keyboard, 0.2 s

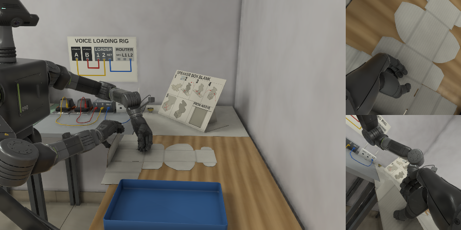R -253 465 1150, 25 70 67, 25 -72 65, 57, tips 10 0 123, 21 72 125, 4 72 125, -12 73 122, -27 75 109. L -125 517 1164, -3 57 -82, -52 -71 -48, 22, tips 15 -28 124, 21 -66 126, 4 -65 125, -13 -65 122, -28 -67 109. Base. Camera 555, 0 31 95, 100 0 0

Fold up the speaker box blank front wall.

R> a29 r4 e1 x13 thumb 4 18 1 L> x1
